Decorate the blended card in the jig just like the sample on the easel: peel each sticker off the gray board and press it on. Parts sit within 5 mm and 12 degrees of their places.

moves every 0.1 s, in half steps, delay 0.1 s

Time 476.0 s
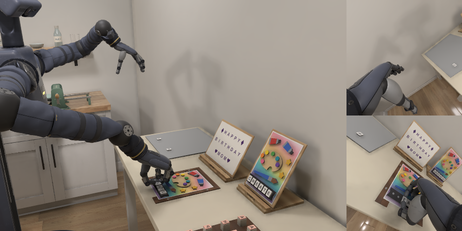C518 R490625463500600500594500533006t518532607i518560608m506545563r490543556l478542551e411545406 L453556610500600500405500469096t515512623i521394624m504394625r487393622l472396602e383533664

R497490499t500497500i500503500
R486490490t500495500i499507500m500500501r500499501l500500501
R475494483m500499505r500498504
R480502485m500500506r500499503l501498505
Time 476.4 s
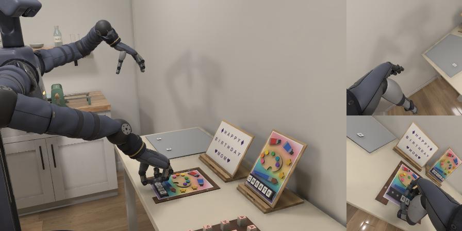C518 R488623462500600500594500533012t518528607i518565608m506545563r490543556l478542552e410542406 L453556610500600500405500469096t515512623i521394624m504394625r487393622l472396602e383533664

R492508494m500500506r500498506l500499503
R499508498t499501500m500500506r500500504l501497504
Rm500499505r500499503l501498503
R500502500r500500502
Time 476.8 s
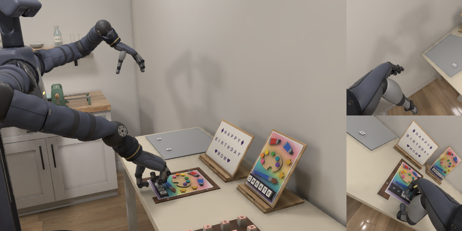C518 R486624460500600500594500533014t517526607i517567608m506544571r490541562l479539556e409540406 L453556610500600500405500469096t515512623i521394624m504394625r487393622l472396602e383533664

Rr500500502l500500502
R500504500m500500501r500500502
R500506500r500500502
R500506500l500501501
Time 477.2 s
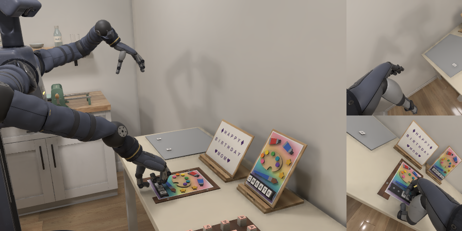C518 R486624461501600500594499533013t517527607i517567607m506544574r490541565l479538558e409540406 L453556610500600500405500469096t515512623i521394624m504394625r487393622l472396602e383533664

hold
hold
R498496501t501501499i500499500
R499486503t501504498i501497499m500500498r500500499l501500499
R502480514t501506498i501494498m500500497r500500497l501500497
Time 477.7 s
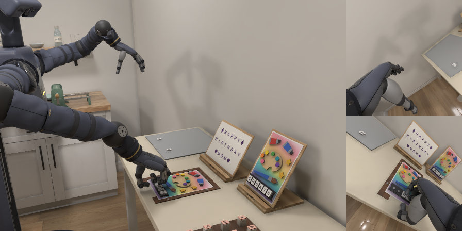C518 R486624461500600500594500533012t517528606i517566607m506544574r490541566l478539559e409540406 L453556610500600500405500469096t515512623i521394624m504394625r487393622l472396602e383533664

R504478530t501506498m500500497
R506482557t500497501i500501501m500500502r500500502l500500501
R511484578t499497502i499503502m500500502r500500502l500500502
R515490596
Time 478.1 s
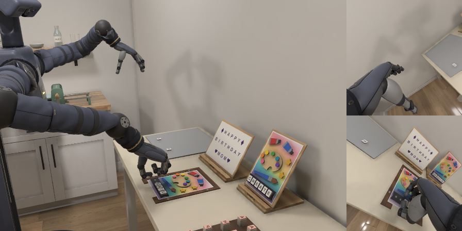C518 R487620469500600500594500533007t518531605i518563607m506544573r490540564l479539558e410543406 L453556610500600500405500469096t515512623i521394624m504394625r487393622l472396602e383533664

R516492606500498500500t500499501m500500501r500500501l500500501e559584540
R515494611e565584552
R516496613
R513500611500498500500
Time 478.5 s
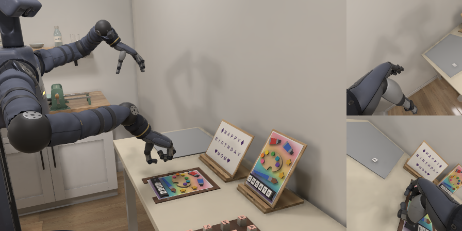C518 R491618492500600500594500534010t518529607i517565608m507544574r490540566l479539559e422560414 L453556610500600500405500469096t515512623i521394624m504394625r487393622l472396602e383533664

R513502611
R515506611500498500500
R515508609
R513510599
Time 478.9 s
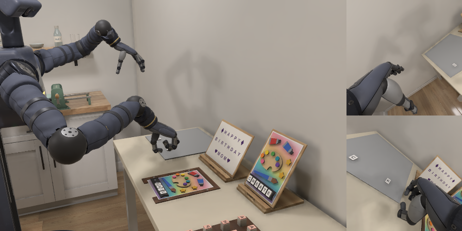C518 R495619515500600500594500535010t518529607i517565608m507544574r490540566l479539559e436576431 L453556610500600500405500469096t515512623i521394624m504394625r487393622l472396602e383533664

R510512583499498498500
R506516557
R504518532
R502520514
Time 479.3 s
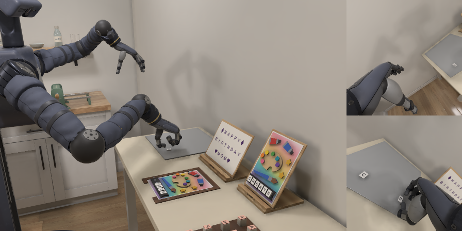C518 R497622531500600499593500536010t518529607i517565608m507544574r490540566l479539559e443583447 L453556610500600500405500469096t515512623i521394624m504394625r487393622l472396602e383533664

R499522504
hold
hold
hold
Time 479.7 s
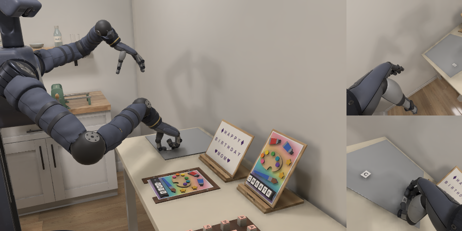C518 R497625532500600499593500536010t518529607i517565608m507544574r490540566l479539559e443585449 L453556610500600500405500469096t515512623i521394624m504394625r487393622l472396602e383534664

R500500500
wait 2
R499500498501500502500t500505500i501495500
R501500497
R501500497i501495500e503492495
Rt500498500
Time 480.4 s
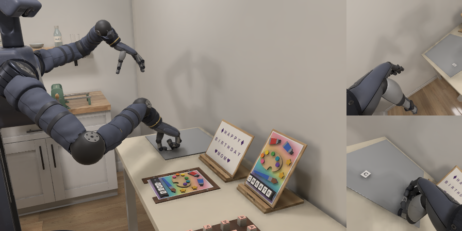C518 R497625532500600500593500536005t518532607i518561608m507543574r490540566l479539559e443585449 L453556610500600500405500469096t515512623i521394624m504394625r487393622l472396602e383534664

Rt500500499i500498499
R500500500t500502498i500496498m500500497r500500497l500500498
R497492499
R497484497t500504498i501495498m500500497l501500497
